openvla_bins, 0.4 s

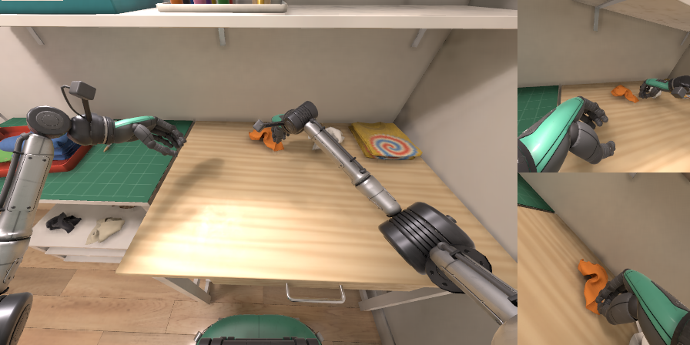R 68 -121 640, 1 51 86, -21 -84 50, 0, tips 14 43 123, 22 53 126, 4 52 125, -13 53 122, -28 55 110. L -223 -71 468, 71 52 49, -7 73 -68, 36, tips 15 -21 124, 21 -73 125, 4 -72 125, -13 -73 122, -27 -75 109. Base. Head 0 36. Camera 457, 0 -68 -73

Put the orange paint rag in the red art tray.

133 121 148 108 123 122 35 129 122 128 127 133 128 128 134 128 128 135 128 128 134 128 128 128 128 128 128 128 96 128 128 128 128 128 128 128 128 128 128 128 128 128 128 128 128 128 128 128 128
